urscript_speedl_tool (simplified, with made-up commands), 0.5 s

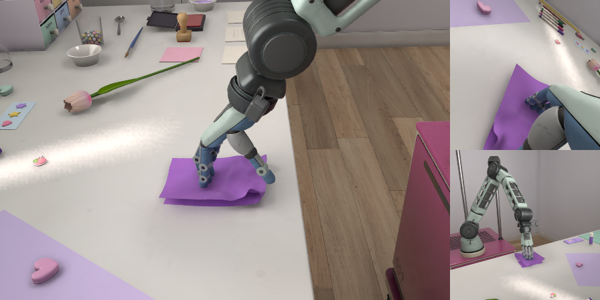R -3 415 578, 23 97 -11, -90 25 35, 81, tips 13 -11 103, 17 89 104, 3 89 105, -10 90 102, -24 88 86. Camera 1182, -2 54 84, 100 4 0

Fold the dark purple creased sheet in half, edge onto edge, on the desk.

speedl(in_tool([-0.040, -0.094, 0.025, 0.01, -0.03, -0.10]), a=5)
rq_move(0)
set_thumb([0.000, 0.000, 0.000])
set_index([0.000, 0.000, 0.000])
set_middle([0.000, 0.000, 0.000])
set_ring([0.000, 0.000, 0.000])
set_little([0.000, 0.000, 0.000])
